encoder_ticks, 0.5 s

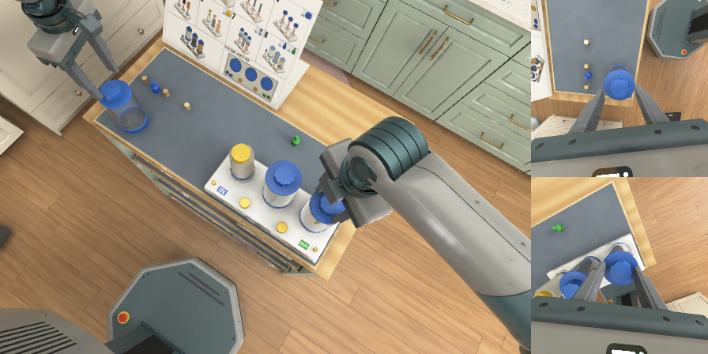R joints 106 42 -103 114 100 -83 103, 550 -198 199, 0 0 -100, -54 -84 0, 58. L joints 104 64 -100 119 96 -89 -21, 510 356 197, 0 0 -100, -97 -26 0, 62. Torso joints 796. Base. Camera 350 -139 785, 28 13 -95, 55 -83 5
3249,2525,874,3340,3180,1104,3215,58,3233,2776,907,3401,3145,1037,1811,62,796,0,0,2048

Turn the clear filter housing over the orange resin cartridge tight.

3218,2531,918,3344,3162,1075,2482,58,3233,2776,907,3402,3145,1037,1811,62,796,0,0,2048
